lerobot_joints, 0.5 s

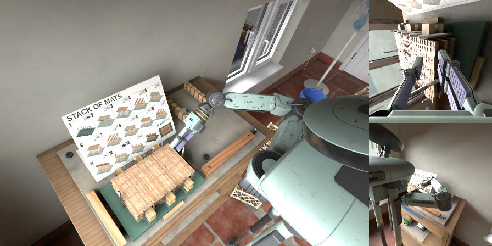R joints 83 101 -78 132 -35 53 38, 560 105 133, 0 79 -62, 0 -62 -79, 29. Torso joints 621. Base. Camera 193 493 891, 43 -49 -76, -66 -74 11
{"j1.pos": 82.8, "j2.pos": 101.4, "j3.pos": -78.0, "j4.pos": 132.0, "j5.pos": -35.0, "j6.pos": 53.3, "j7.pos": 37.7, "grip.pos": 24, "t1.pos": 620.7, "forward.pos": 0.0, "left.pos": 0.0, "turn_left.pos": 0.0}

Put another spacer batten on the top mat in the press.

{"j1.pos": 83.4, "j2.pos": 101.3, "j3.pos": -77.1, "j4.pos": 131.5, "j5.pos": -34.4, "j6.pos": 54.5, "j7.pos": 37.6, "grip.pos": 24, "t1.pos": 620.6, "forward.pos": 0.0, "left.pos": 0.0, "turn_left.pos": 0.0}
